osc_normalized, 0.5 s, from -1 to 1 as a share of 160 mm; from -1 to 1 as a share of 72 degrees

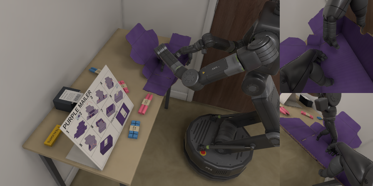R 416 -25 832, 15 10 -98, 94 29 17, 67, tips 15 7 125, 21 89 126, 4 90 125, -13 88 122, -27 89 109. L 524 32 797, 2 -1 -100, -27 96 -1, 72, tips 12 -2 124, 21 -90 126, 4 -89 125, -12 -91 121, -28 -93 108. Base. Camera 92 1179 1769, 33 -62 -71, -88 -48 1

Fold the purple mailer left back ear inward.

[0.159, 0.008, -0.262, 0.000, 0.000, 0.000, -0.31, 0.001, 0.028, 0.000, 0.000, -0.002, -0.006, -0.001, -0.016, 0.000, 0.000, -0.036, 0.000, 0.000, -0.013, 0.000, 0.000, 0.000, 0.000, 0.000, 0.000, 0.000, -0.49, 0.000, 0.000, 0.000, 0.000, 0.000, 0.000, 0.000, 0.000, 0.000, 0.000, 0.000, 0.000, 0.000, 0.000, 0.000, 0.000, 0.000, 0.000]
